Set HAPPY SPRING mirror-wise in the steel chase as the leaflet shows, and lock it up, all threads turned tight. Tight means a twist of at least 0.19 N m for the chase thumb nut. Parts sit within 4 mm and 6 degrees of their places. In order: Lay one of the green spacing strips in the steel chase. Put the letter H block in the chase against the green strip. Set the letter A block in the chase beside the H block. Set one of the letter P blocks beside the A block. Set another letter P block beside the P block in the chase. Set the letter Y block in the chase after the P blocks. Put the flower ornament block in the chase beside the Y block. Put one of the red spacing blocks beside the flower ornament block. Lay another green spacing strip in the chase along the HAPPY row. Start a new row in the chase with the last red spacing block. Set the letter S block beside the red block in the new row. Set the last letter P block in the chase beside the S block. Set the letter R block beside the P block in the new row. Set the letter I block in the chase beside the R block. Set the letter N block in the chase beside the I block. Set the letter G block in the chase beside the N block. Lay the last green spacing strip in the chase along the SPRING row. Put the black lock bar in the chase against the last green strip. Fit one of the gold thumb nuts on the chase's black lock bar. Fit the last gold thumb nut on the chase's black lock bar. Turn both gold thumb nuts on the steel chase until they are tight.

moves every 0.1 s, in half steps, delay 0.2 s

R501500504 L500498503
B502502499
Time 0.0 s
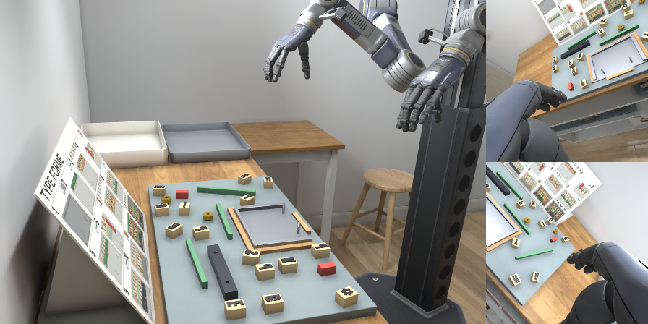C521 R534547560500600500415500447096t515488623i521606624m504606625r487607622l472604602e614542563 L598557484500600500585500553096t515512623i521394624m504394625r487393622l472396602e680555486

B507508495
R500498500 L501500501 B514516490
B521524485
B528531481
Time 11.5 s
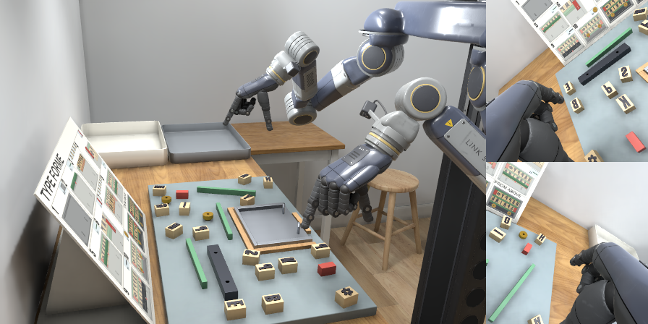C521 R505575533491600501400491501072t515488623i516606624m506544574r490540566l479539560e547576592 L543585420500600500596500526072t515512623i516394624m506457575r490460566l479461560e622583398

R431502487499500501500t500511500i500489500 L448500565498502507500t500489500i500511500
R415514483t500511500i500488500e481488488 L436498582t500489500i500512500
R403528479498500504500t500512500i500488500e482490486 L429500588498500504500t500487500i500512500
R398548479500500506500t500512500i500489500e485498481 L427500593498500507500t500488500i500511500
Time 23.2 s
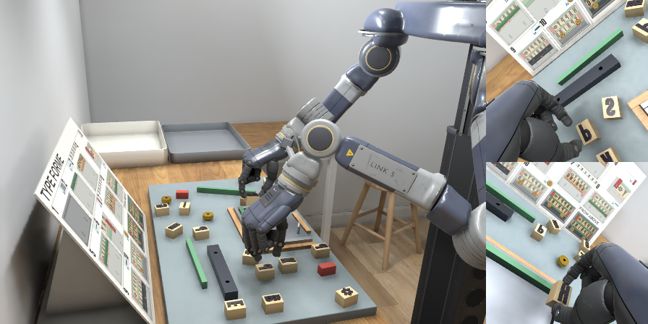C521 R509607493482598495405481474015t515527624i515569625m506545563r490542556l478541551e555592574 L514608428513599503595486526010t515471625i515436625m507456574r490460566l479461559e599580400

R500520506
R498520504
R500520503
R500518503
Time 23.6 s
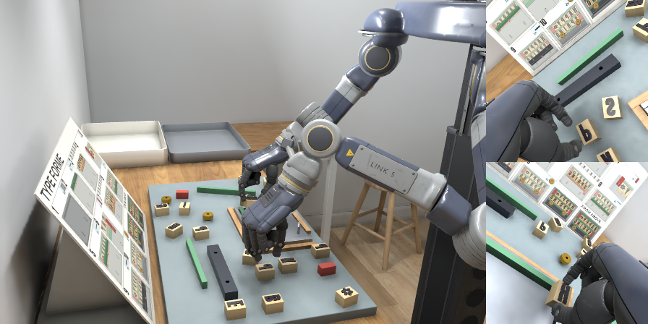C521 R509610493481598495406480474015t515527624i515569625m506545563r490542556l478541551e557593576 L514608428513599504595486526010t515471625i515436625m507456574r490460566l479461559e599580400

R498512504
R498506504
R500502503
hold
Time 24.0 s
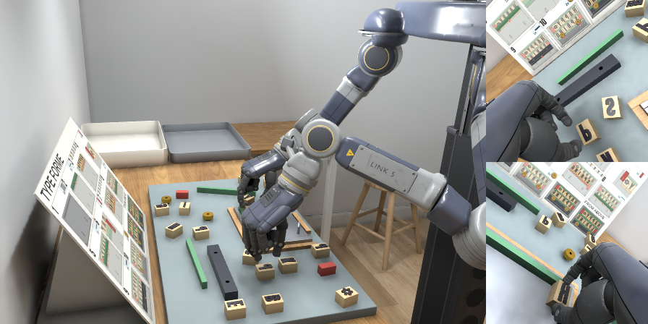C521 R508614494481598494406480474015t515527624i515569625m506545563r490542556l478541551e560594577 L514608428513599504595486526010t515471625i515436625m507456574r490460566l479461559e599580400

hold
Rt501506499i501494499
R501498501t500499500i500499500
R501494501t500499500i500502500
R501492501t500498500i500503500
R501488501t500497500i500504500
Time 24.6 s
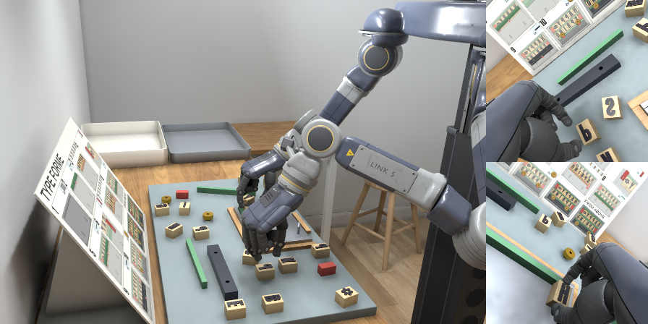C521 R508614494481598494406480474016t515526624i516569625m506545563r490542556l478541551e560594577 L514608428513599504595486526010t515471625i515436625m507456574r490460566l479461559e599580400

R503482500
R503474500t500496500i500501500m500499503r500499502l500499501e480490496
R501472501m500499507r500499504l501497503
R501478501m500498507l501498505
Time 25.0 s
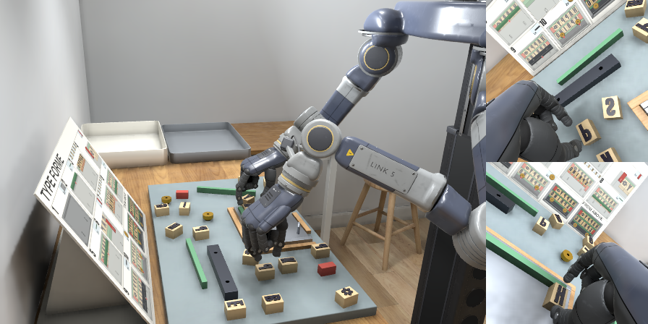C521 R508612494481598494406480474021t515523624i515573625m506545563r490542556l478541551e559593577 L514608428513599503595486526010t515471625i515436625m507456574r490460566l479461559e599580400

R503486503m500500506r500499506
R502490509501498499500m500500505
R500490518502496496500r500500504l500500502
R496494544502488493500r500500502
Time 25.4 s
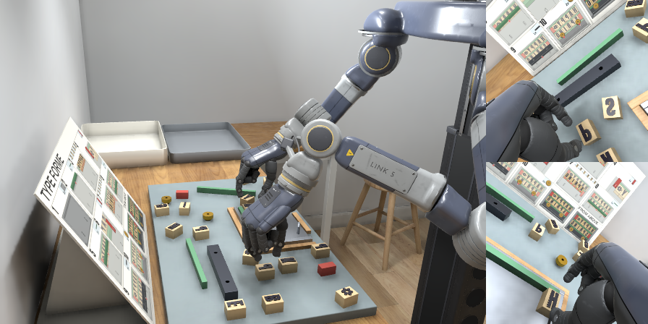C521 R508607494481598494406480474023t515520624i515574625m506543570r490541561l479539556e556592576 L514608428513599504595486526010t515471625i515436625m507456574r490460566l479461559e599580400

R494498570503478489500r500500502l500500502e526482571
R491498597507468483500m500500501
R490498614509462481500l501500502
R490498620511460479500
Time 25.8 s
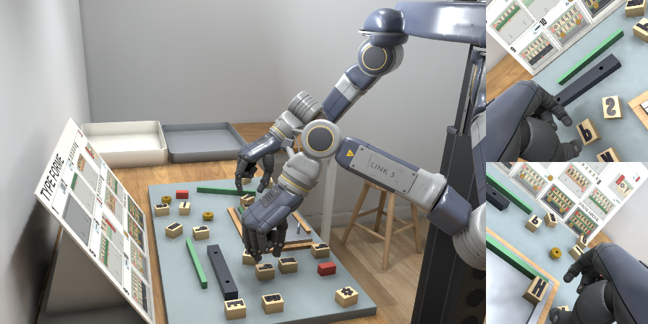C521 R507606500486599495407485467023t515520624i516574625m506543573r490540565l478539557e559590585 L514608428513599504595486526010t515471625i515436625m507456574r490460566l479461559e599580400

R490500617512462481500
R490502609514464482500
R492504596512468484500e510450547
R497506568509476489500e506464530
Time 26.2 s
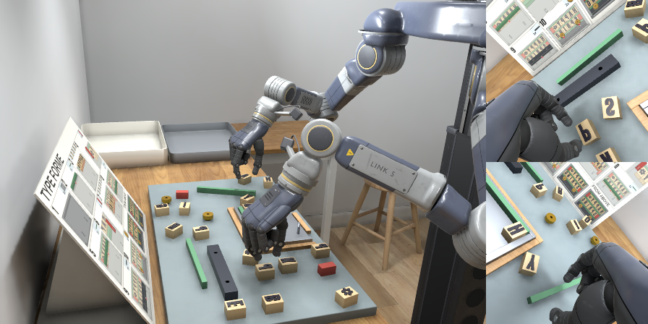C521 R505606528502600502421502439023t515520624i516574625m506543574r490540566l479539560e567579605 L514608429513599504595486526010t515471625i515436625m507456574r490460566l479461559e599580400

R498504540506486495500
R500502518503492497500
hold
hold
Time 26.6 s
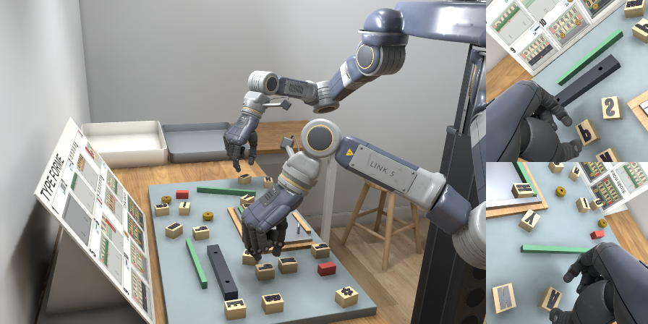C521 R504608544509599510434513426023t515520624i516574625m506543574r490540566l479539560e569572612 L514608429513599503595486526010t515471625i515436625m507456574r490460566l479461559e599580400

hold
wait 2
R503500497
hold
hold
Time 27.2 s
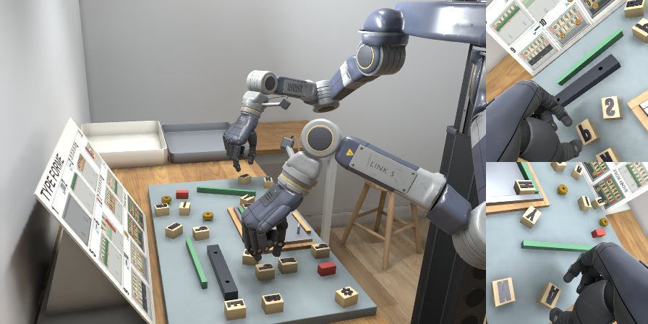C521 R504608545509599510435514426023t515520624i516574625m506543574r490540566l479539560e569571612 L514608429513599503595486526010t515471625i515436625m507456574r490460566l479461559e599580400

hold
R503508500500502500500
R503520500
R503526500
R501528501
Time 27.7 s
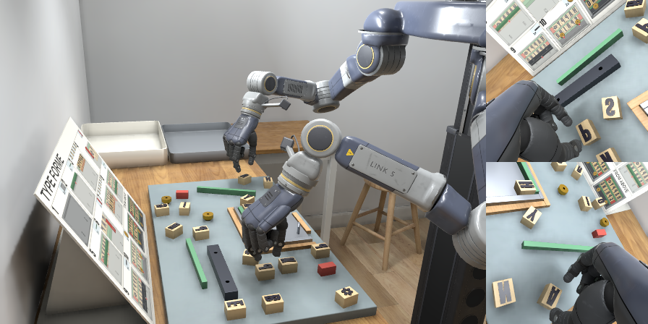C521 R504609545509599510434514426023t515520624i516574625m506543574r490540566l479539560e570572612 L514608429513599503595486526010t515471625i515436625m507456574r490460566l479461559e599580400

R501524501
R503516500 L503500500
R501508499
R501504499
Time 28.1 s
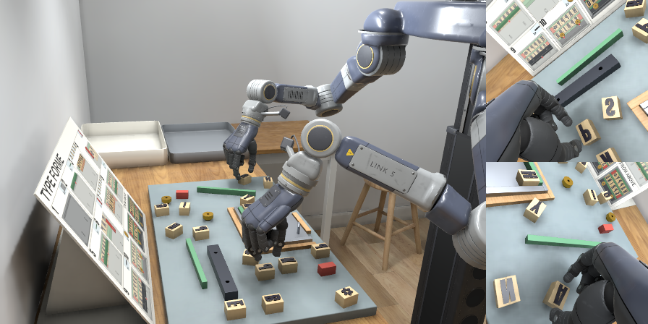C521 R504615545509599510434514426023t515520624i516574625m506543574r490540566l479539560e572575611 L514608429513599503595486526010t515471625i515436625m507456574r490460566l479461559e599580400

hold
hold
hold
hold
